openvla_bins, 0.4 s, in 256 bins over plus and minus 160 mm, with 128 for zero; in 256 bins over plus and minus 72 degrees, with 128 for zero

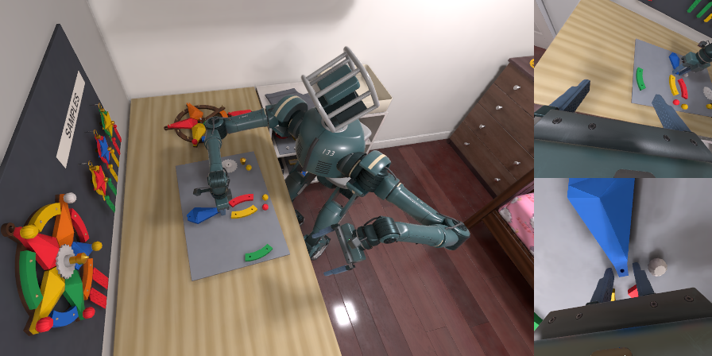R -189 129 1207, -5 59 81, -30 -78 55, 34. L 174 240 908, -79 44 42, -23 -86 46, 110. Base. Camera 1077, 5 -59 -81

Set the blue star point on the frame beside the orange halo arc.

128 128 127 128 128 128 33 128 128 128 128 128 128 255 128 128 128
